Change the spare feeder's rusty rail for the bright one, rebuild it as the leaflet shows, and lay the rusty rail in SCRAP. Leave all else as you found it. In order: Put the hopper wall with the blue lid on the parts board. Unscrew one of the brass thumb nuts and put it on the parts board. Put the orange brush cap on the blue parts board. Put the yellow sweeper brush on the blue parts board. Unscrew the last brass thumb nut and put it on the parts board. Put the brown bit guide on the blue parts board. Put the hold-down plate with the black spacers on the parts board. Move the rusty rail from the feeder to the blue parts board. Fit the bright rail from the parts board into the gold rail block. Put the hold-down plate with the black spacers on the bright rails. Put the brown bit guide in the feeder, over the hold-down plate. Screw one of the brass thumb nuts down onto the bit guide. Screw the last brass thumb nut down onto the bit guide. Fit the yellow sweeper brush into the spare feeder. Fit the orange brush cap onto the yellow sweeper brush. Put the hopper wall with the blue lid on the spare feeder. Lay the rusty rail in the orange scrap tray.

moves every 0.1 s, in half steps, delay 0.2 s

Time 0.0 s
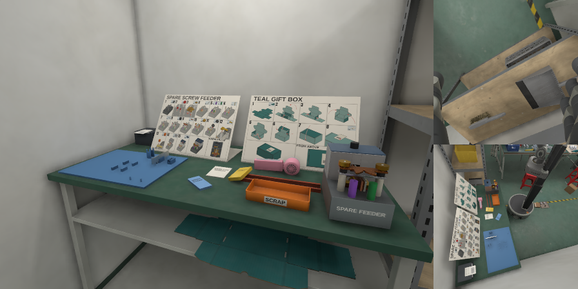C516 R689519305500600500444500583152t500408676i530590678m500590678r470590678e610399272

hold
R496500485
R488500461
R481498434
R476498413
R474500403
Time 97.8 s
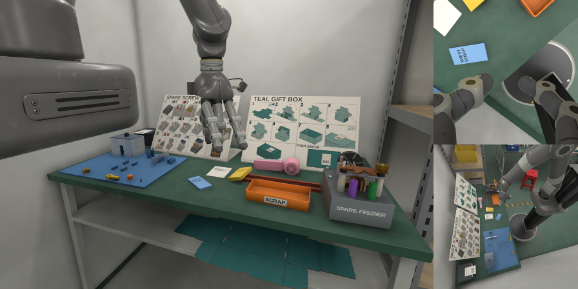C516 R503539398499600500522500402032t500472676i530625657m500527678r470624657e451391376

R603498469500566497500
R601498467500568500500
R601498467500568500500
R604498467500568497500
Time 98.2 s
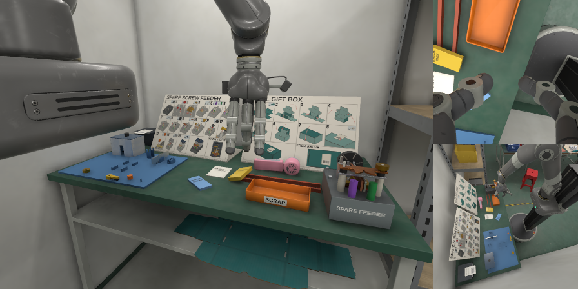C516 R523538391500600500476500403032t500472676i530625657m500527678r470624657e457396381

R604498467500568497500
R601498467501568499500
R601498467501568499500
R601498467500566500500
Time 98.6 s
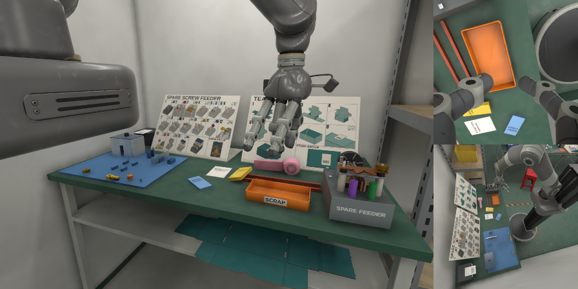C516 R546538384500600500430500429032t500472676i530625657m500527678r470624657e469407389

R601498467500566500500
R601500467500568497500
R600502469500566497500
R596504470501564499500
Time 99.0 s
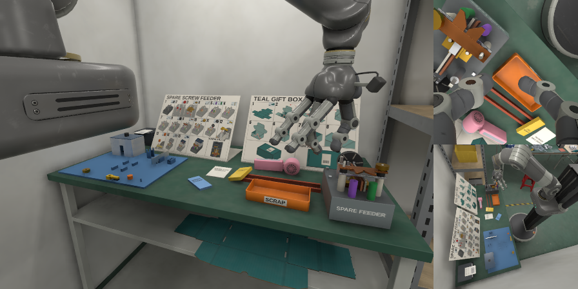C516 R571537375499600500402499481032t500472676i530625657m500527678r470624657e488424393

R582506473501554499500
R559506479500538497500
R534502491500522497500
R513500498
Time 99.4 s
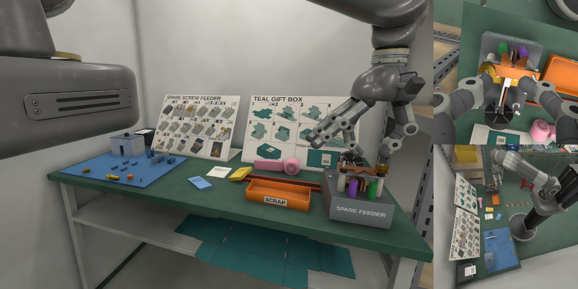C516 R589538369499600500403499523032t500472676i530625657m500527678r470624657e500435390

R503500500501502499500
R499500499501500499500
hold
hold
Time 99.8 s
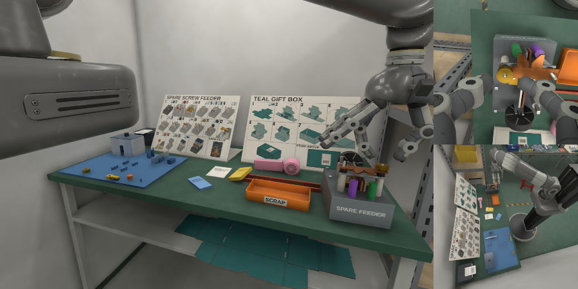C516 R594539368499600500406499533032t500472676i530625657m500527678r470624657e503438389

R500512503
R501526504
R501530501
R500524500
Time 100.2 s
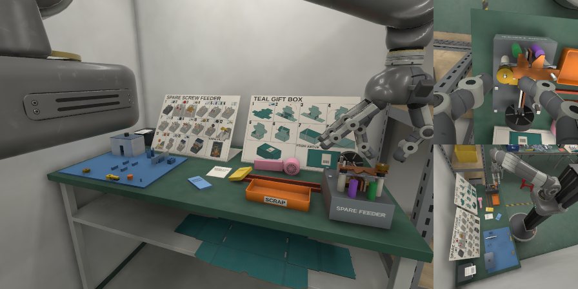C516 R593540368500600500405500533032t500472676i530625657m500527678r470624657e503438389

R500512500
hold
hold
hold
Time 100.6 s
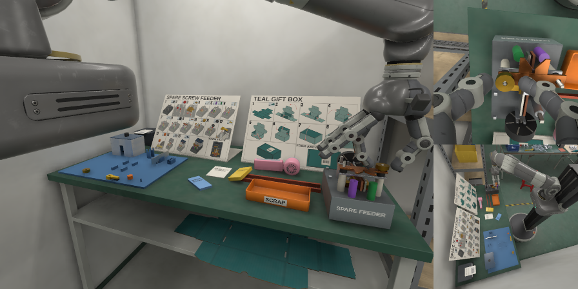C516 R594545368500600500405500533032t500472676i530625657m500527678r470624657e504441390

R500500500500496500500t500506500m500494500
R500500500500494500500
R500500500500496500500t500506500m500494500
R499500501500496500500t500502499m500494499
R499500501500490500500t500504498i500499501m500494498r500499501
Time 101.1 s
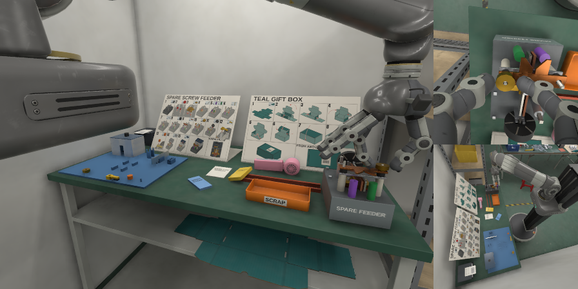C516 R594545368500600500405500530025t500475676i530625657m500523679r470624657e504441389

R499500501500484500500t500509496i500495504m500487495r500496504
R500500500500474500500t500515495i500493506m500481492r500493506
R499500499500464500500t500515495i500493506m500480492r500492506
R499498499500448500500i500492506r500492506
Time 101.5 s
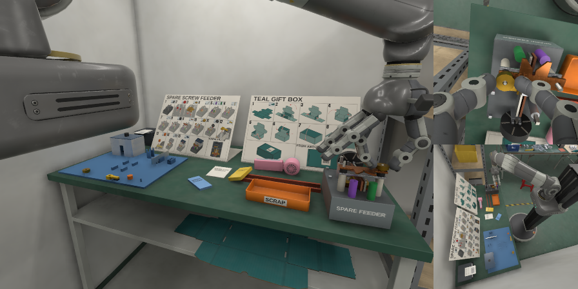C516 R594545368500600500403500523021t500476676i530624658m500521678r470623658e504440389

R499498499500432500500i500492506r500492506
R499500499500414500500i500492506r500492505
R499500499500398500500i500492505r500492505
R499500499500390500500i500492505r500492505
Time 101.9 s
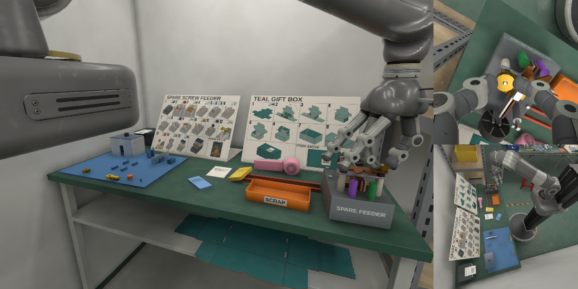C516 R594545368500600500401500483018t500478676i530614666m500519678r470614665e505436386

R501500499500388500500i500493504r500492505
R501500499500386500500i500493504r500492505
R500500500500386500500i500494503r500491504
R500500500500386500500
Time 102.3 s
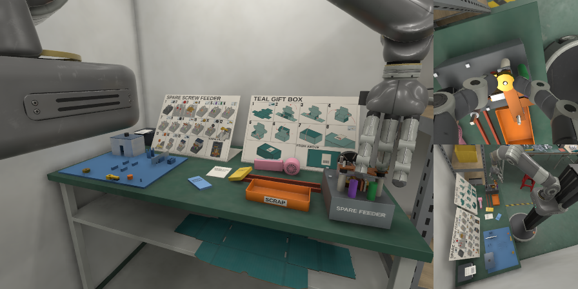C516 R594545368500600500446500416018t500478676i530605671m500519678r470604671e508428378

R500500500500386500500i500496502r500495502
R501500499500388500500i500496502
R501498499500388500500
R500500500500386500500
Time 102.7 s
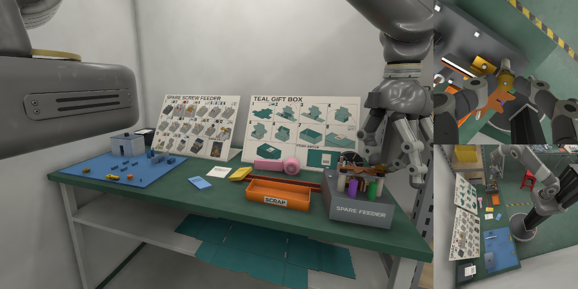C516 R594545368500600500541500409018t500478676i530598675m500519678r470595676e512420367

R500500500500386500500
R500500500500386500500
R501500501500388500500
R501500501500388500500
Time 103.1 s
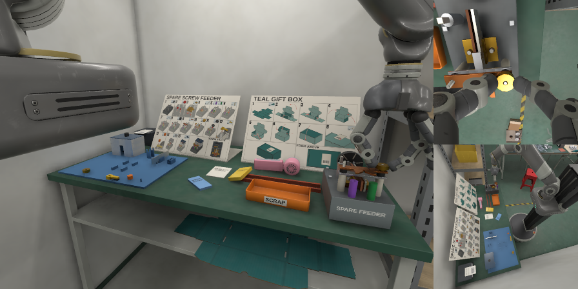C516 R594545368500600500597500475018t500478676i530596676m500519678r470595676e515417358

R500500500500386500500
R500500500500386500500
R499500501500388500500
R499500501500386500500
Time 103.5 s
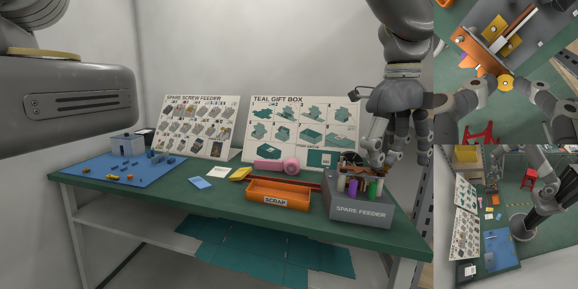C516 R594545368500600500581500559018t500478676i530596676m500519678r470595676e518415349

R499500501500386500500
R499500501500390500500
R499500501500392500500
R499500501500392500500
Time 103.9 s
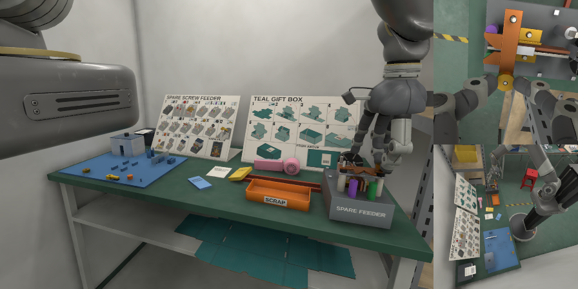C516 R594545368500600500516500599018t500478676i530596676m500519678r470595676e520415342

R499500501500392500500
R500500500500392500500
R500500500500392500500
R500500500500392500500
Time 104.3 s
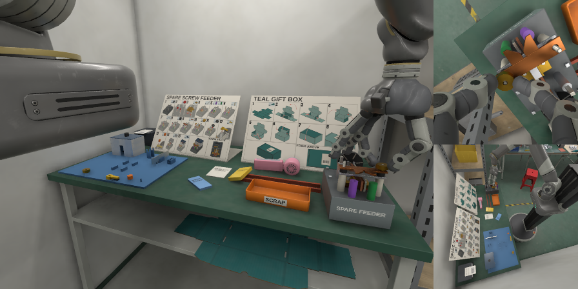C516 R594545368500600500429500571018t500478676i530596676m500519678r470595676e523416333

R499500499500396500500
R499500499500418500500
R500500500500458500500
hold
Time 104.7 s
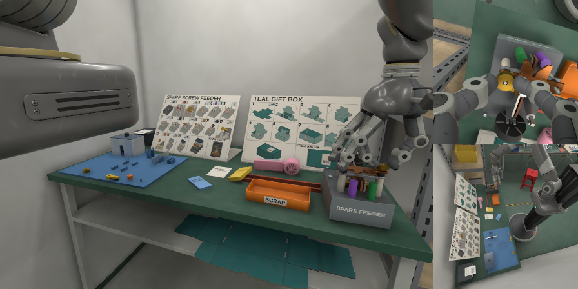C516 R594545368501600500400501498018t500478676i530596676m500519678r470595676e525418326

hold
R500500500501504501500t500511496i500499500m500485494
R499500501501508501500t500504499m500494498
R499500501500516500500t500499500i500501500m500501500
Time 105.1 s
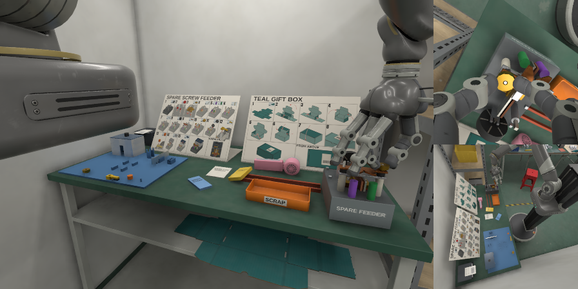C516 R594545368501600500401501487018t500478676i530596676m500519678r470595676e525418326

R499500501499532501500t500498500i500501500m500502500
R499500501499564501500t500497500m500503500
R500500500500594500500t500496500m500504500
R499500499500606500500
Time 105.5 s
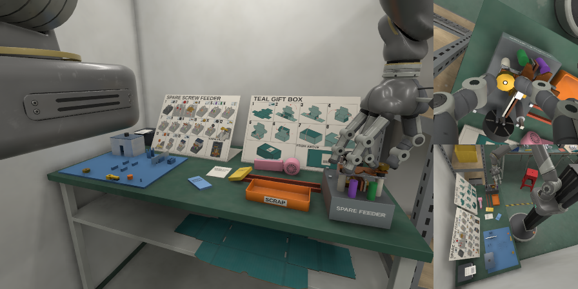C516 R594545368500600500400500508023t500476676i530596676m500522678r470595676e525417329

R500500500500606500500m500502500
R501500501500606500500i500513493m500501500r500514493
R501500501500608500500i500517490m500501500r500517491
R500500500500610500500i500516490r500517490
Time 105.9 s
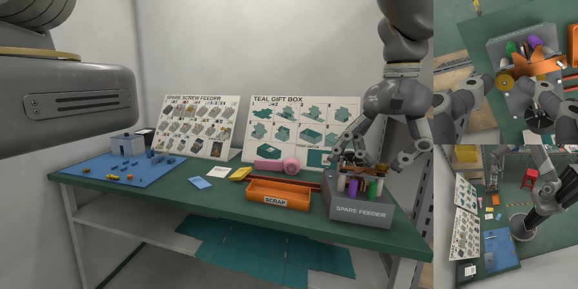C516 R594545368500600500430500571029t500473676i530596676m500525678r470595676e523416334

R500498500500610500500i500513491r500516489
R500498500500612500500i500513490r500514490
R501500499500612500500i500510492r500511492
R500500500500612500500i500506494
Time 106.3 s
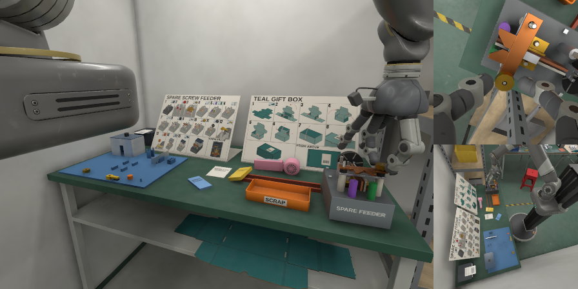C516 R594545369500600500518499598030t500472676i530616664m500526678r470616664e520415343

R500500500499612501500i500503497r500502498
R499500499499612501500
R499500499500612500500r500503498
R499500499500612500500
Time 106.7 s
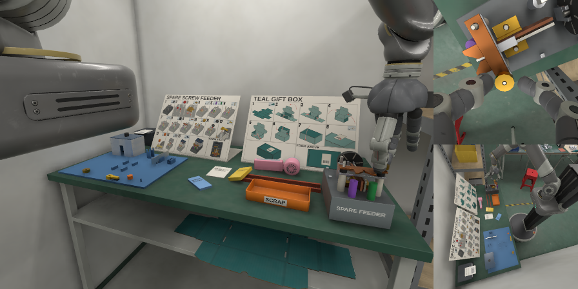C516 R594545368500600500582500558030t500472676i530623658m500526678r470623659e518416350

R499502499500612500500r500502498
R500502500500612500500
R500500500499612499500
R499500499499612499500
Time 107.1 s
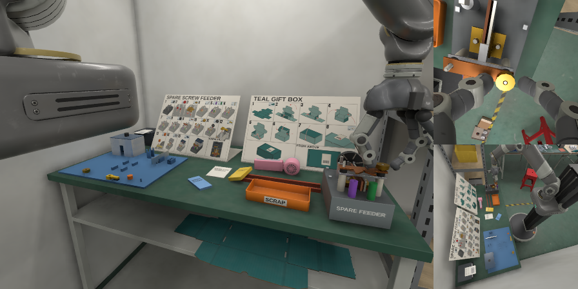C516 R594545368500600500597500474030t500472676i530625657m500526678r470624657e515417359

R499500499500612500500
R500500500500612500500
R500500500500612500500
R499500501500612500500
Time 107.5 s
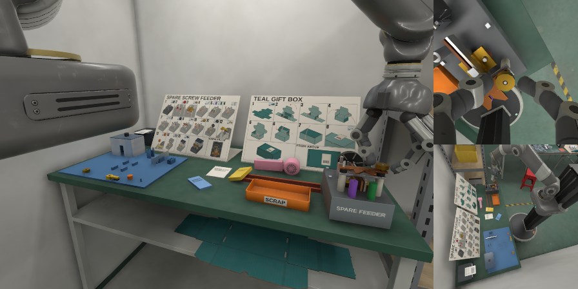C516 R594545368500600500531500405030t500472676i530625657m500526678r470625657e511422370

R497500500500612500500
R500500500499612499500
R500500500499612499500
R499502501500610500500
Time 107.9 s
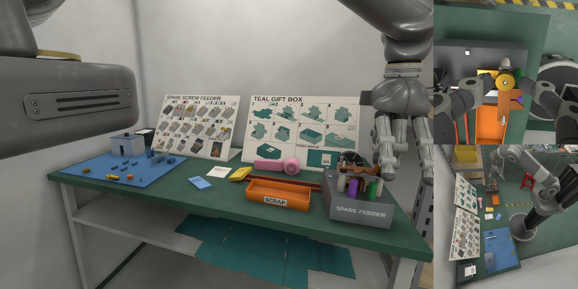C516 R594545368500600500446500416030t500472676i530625657m500526678r470625657e508428379

R500502500500608500500
R501500499500606500500
R501500501500606500500
R499500501500582500500
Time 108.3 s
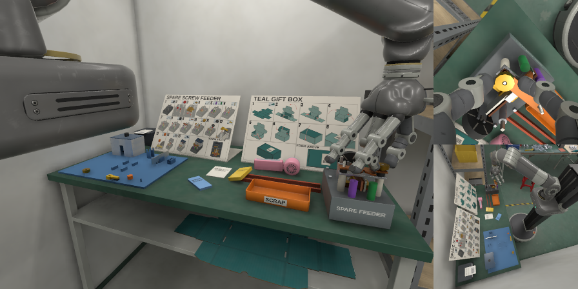C516 R594545368500600500403500475030t500472676i530625657m500526678r470625657e505435385

R500500500500538500500
hold
R500500500
hold
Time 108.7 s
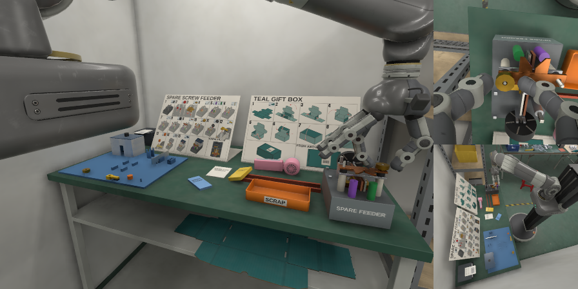C516 R594545368500600500406500533030t500472676i530625657m500526678r470625657e504441390

R499500501500498500500t500505500m500495500
R500500500500496500500
R500500500500494500500t500505500m500495500
R500500500500494500500t500501500m500495500
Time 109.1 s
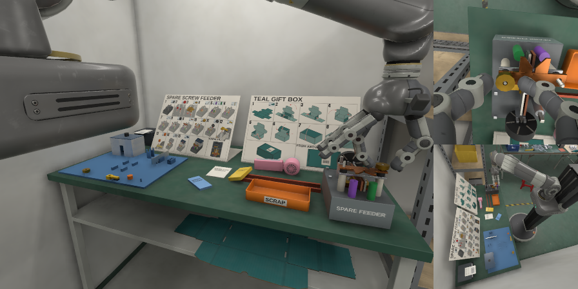C516 R594545368500600500405500533029t500473676i530625657m500525678r470625657e504441390

R500500500500492500500t500503499m500496499
R500500500500488500500t500507497i500495504m500490496r500495504
R500500500500474500500t500512496i500493506m500484494r500493506
R499500499500452500500t500512495i500493506m500483493r500493506
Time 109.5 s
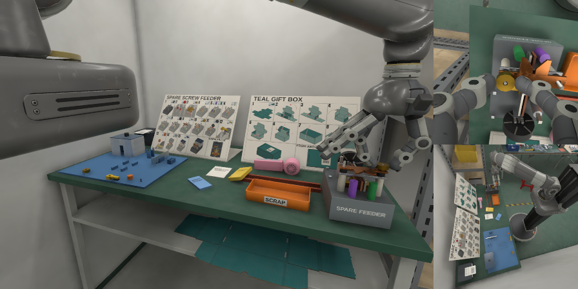C516 R594545368500600500404500528023t500475676i530625657m500521679r470625657e504440389

R499500499500430500500t500512496i500492506r500492506
R499500499500408500500i500492506r500492506
R499498499500394500500i500492506r500492506
R500498497500392500500i500492505r500492505
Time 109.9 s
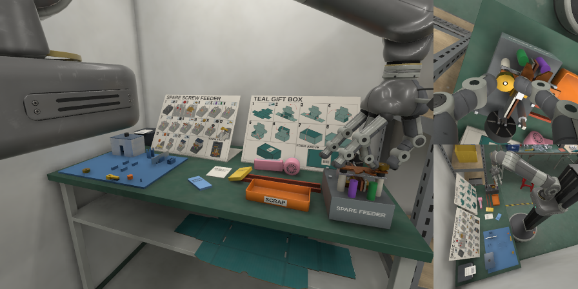C516 R594545368500600500401500483020t500477675i530616664m500520678r470616664e506434385

R501500499500390500500i500492505r500492505
R500498500500390500500i500492505r500492505
R500498500500392500500i500492505r500492505
R501500499500392500500i500492504
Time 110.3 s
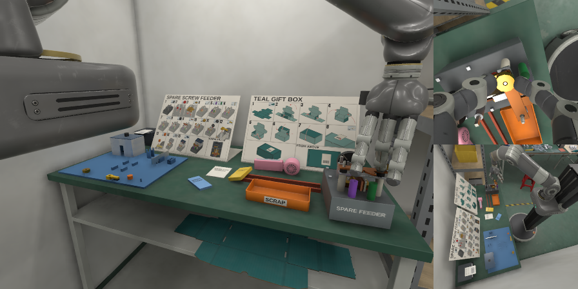C516 R594545368500600500448500415020t500477676i530606670m500520678r470606671e509426377

R501498499500390500500
R500498500500390500500
R500500500500392500500i500497501
R500500500500392500500
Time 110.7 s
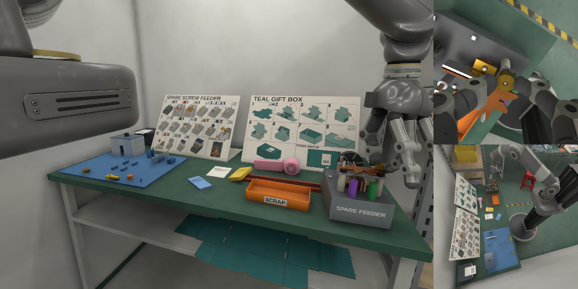C516 R594545368500600500530500405020t500477676i530597675m500520678r470599675e512421368

R500498500500392500500
R501498501500392500500
R501500501500390500500
R501498501500390500500
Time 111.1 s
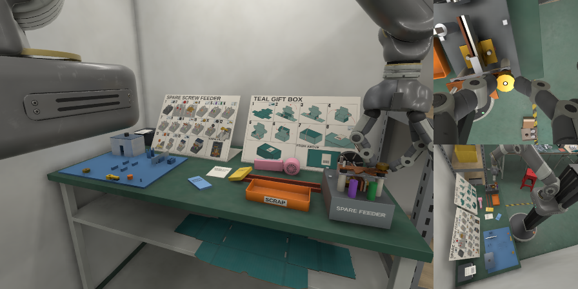C516 R594545368500600500587500450020t500477676i530595676m500520678r470599675e514418362

R500498500500392500500
R500500500500392500500
R500500503500392500500
R500498503500392500500
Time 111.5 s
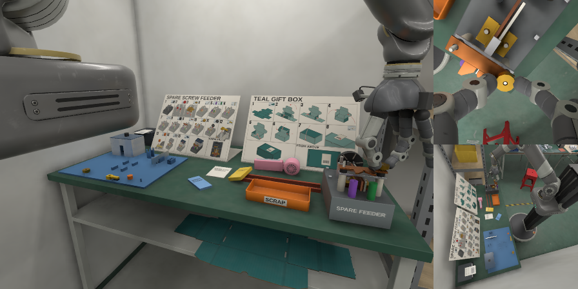C516 R594545368501600500591500542020t500477676i530595676m500520678r470599675e517415351

R499498501501392501500
R499500501500392500500
R499500501500390500500
R499498501500390500500
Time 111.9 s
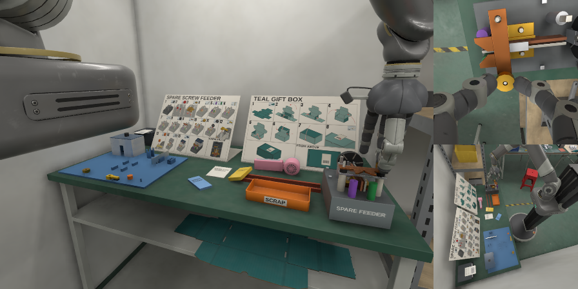C516 R594545368500600500538500592020t500477676i530595676m500520678r470599675e520415344

R499500501500392500500
R499500501500392500500
R499500501500390500500
R499500501500390500500
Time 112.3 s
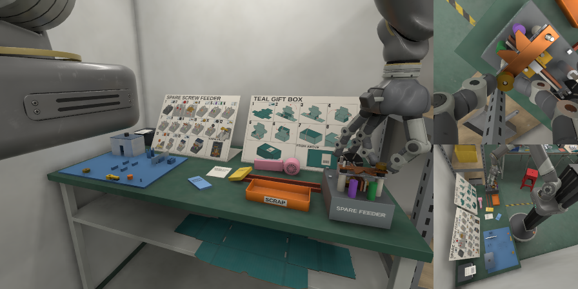C516 R594545368500600500447500584020t500477676i530595676m500520678r470599675e523416334

R499500501500392500500
R499500499500396500500
R499498499500418500500
R500498500500458500500
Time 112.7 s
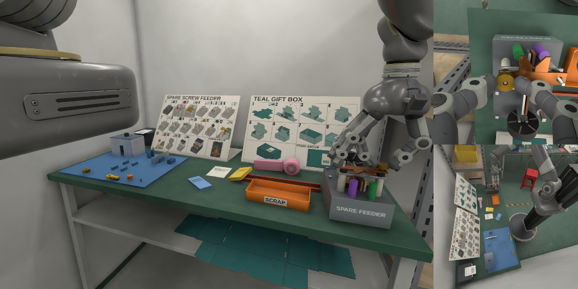C516 R594545368501600500401501516020t500477676i530595676m500520678r470599675e525417327

R499500501
hold
hold
R499500501499504501500t500506498m500491497
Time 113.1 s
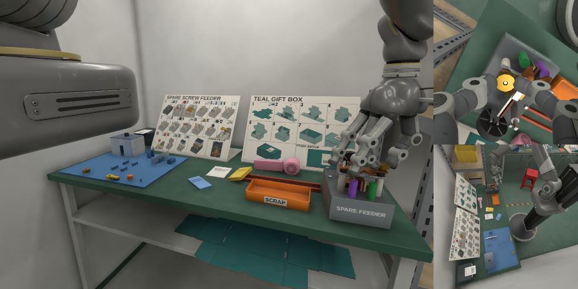C516 R594545368501600500401501487020t500477676i530595676m500520678r470599675e525418326

R499498501499508501500t500501500m500499500
R499500501501516501500t500499500m500501500
R500500500501530501500t500497500m500503500
R499500499500564500500t500496500m500504500
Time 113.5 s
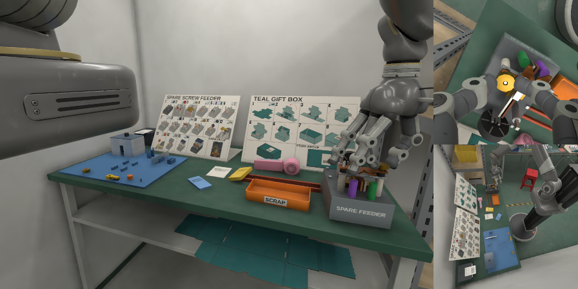C516 R594545368500600500400500490021t500477676i530595676m500520678r470599675e525418326

R499500501499594499500
R499500501500606500500t500498500i500510495r500508495
R500498500500608500500i500511494r500510494
R501500499500608500500m500501500
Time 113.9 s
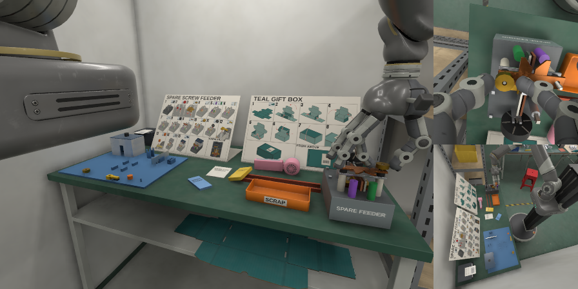C516 R594545369500600500411500546029t500473676i530595676m500524678r470599675e524416332

R501500501500606500500i500511493r500510493
R501500501500608500500i500512492r500512491
R501498499500612500500i500512492m500501500r500512491
R500498500499612501500i500509494r500509493
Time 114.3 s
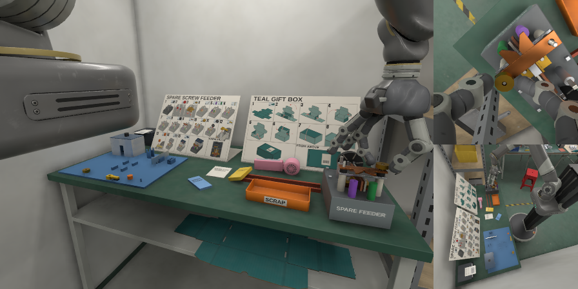C516 R594545369500600500475500597030t500472676i530609668m500525678r470611668e521415339

R500500500499612501500t500499500i500507495r500506495
R500502500500612500500i500506495r500504497
R500500497500612500500i500504496
R500500497500612500500i500503497
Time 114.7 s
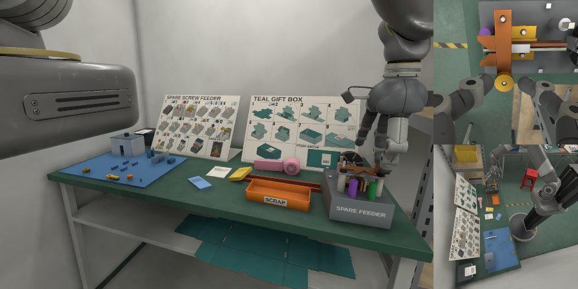C516 R594545369500600500550500587030t500472676i530620661m500526678r470622660e519415346

R500500500500612500500
R499500501500612500500r500500499
R499500499500612500500
R499500499499612501500i500501500r500501499
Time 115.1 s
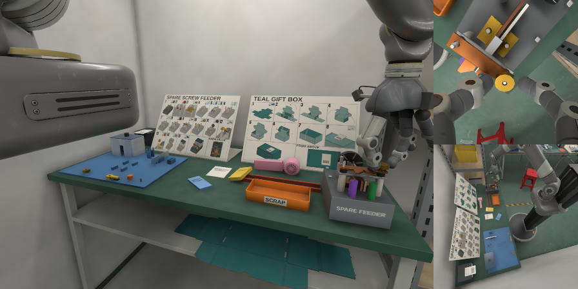C516 R594545368500600501600500506031t500472676i530624657m500526678r470624658e516417356

R500500500499612501500
R500500500499610499500
R499502499499610499500
R497500500500612500500
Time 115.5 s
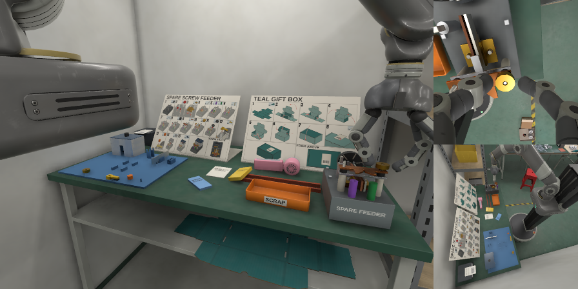C516 R594545368499600500576501435031t500472676i530626656m500526678r470625656e514419363

R499500499500612500500
R500500500499612499500
R499502501499612499500
R499500501500612500500
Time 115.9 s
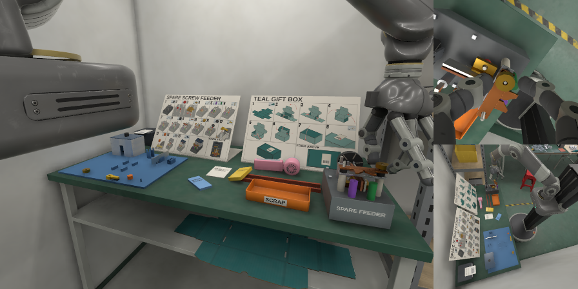C516 R594545368500600500488500401031t500472676i530625657m500526678r470625657e509425375

R500500500500612500500
R500500500500610500500
R500502500500608500500
R500502500500608500500
